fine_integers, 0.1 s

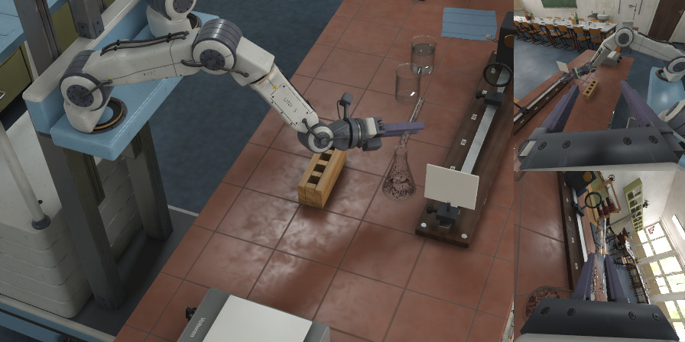R 949 79 149, 73 65 -23, 51 -28 82, 18. L 528 297 453, 41 -84 -36, -89 -46 7, 80. Camera 1315 -1310 1411, -36 63 -69, 90 42 -8
94899,7934,14939,15231,17784,18348,1790,52789,29695,45263,18792,-10835,12313,8000

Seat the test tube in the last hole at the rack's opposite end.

95216,7522,15636,16817,16381,20006,1187,52778,29691,45277,18791,-10835,12314,8000
